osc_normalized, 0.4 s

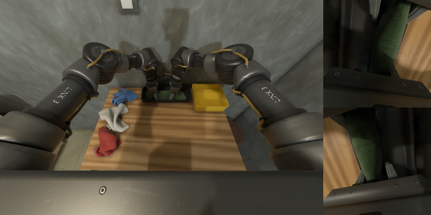R 620 -60 26, -8 18 -98, 100 -1 -9, 42. L 622 34 25, -9 -17 -98, -100 1 9, 42. Base. Head 0 55. Camera 122 0 603, 57 0 -82, 0 -100 0

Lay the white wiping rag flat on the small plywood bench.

[0.056, 0.000, 0.033, 0.000, -0.030, 0.000, -0.07, 0.053, 0.001, 0.034, -0.001, -0.031, -0.006, -0.07, 0.000, 0.000, 0.000, 0.000, 0.000]
